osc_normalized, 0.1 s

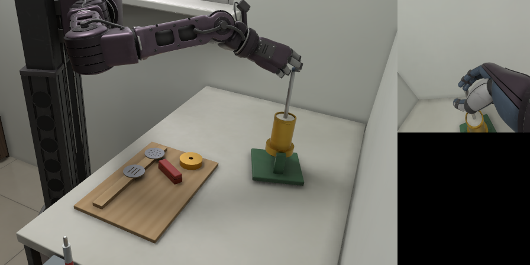R 569 -363 288, 55 59 -59, 76 -65 6, 24, tips 12 21 104, 20 58 105, 7 58 104, -8 34 55, -18 33 50. Base. Camera 335 -1200 569, 4 87 -49, 100 -1 6

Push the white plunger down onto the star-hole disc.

[0.000, 0.001, -0.072, 0.000, 0.000, 0.000, 0.40, 0.000, 0.000, 0.000, 0.000, 0.000, 0.000, 0.000, 0.000, 0.000, 0.000, 0.000, 0.000, 0.000, 0.000, 0.000, 0.000, 0.000, 0.000]
